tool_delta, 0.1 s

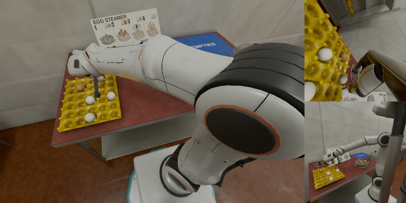R -308 446 516, 2 74 67, -99 -6 9, 33, tips 22 29 177, 22 105 178, 9 62 105, -14 57 94, -30 55 85. Base. Camera 566, 0 80 60, 100 0 0

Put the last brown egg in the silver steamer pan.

R519538497491500489499t500500500i500500500m500500500r500500500l500500500 B500500500
